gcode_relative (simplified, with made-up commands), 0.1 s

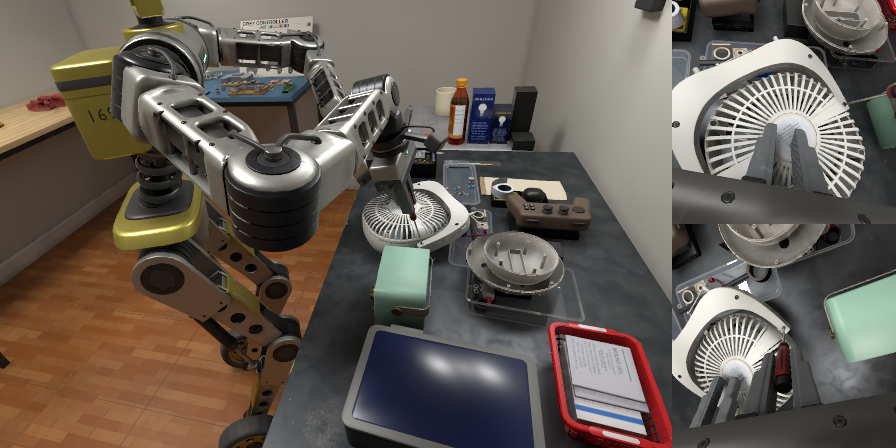R 423 -254 902, 28 0 -96, -56 -81 -17, 14. L 456 -140 844, 48 -48 -73, -70 -71 0, 16. Base. Camera 184 -796 1271, 15 81 -57, 97 -24 -8

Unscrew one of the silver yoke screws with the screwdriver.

T1 G91 G1 X0.0 Y0.0 Z0.0 A-3.0 B0.4 C11.4 S0.5
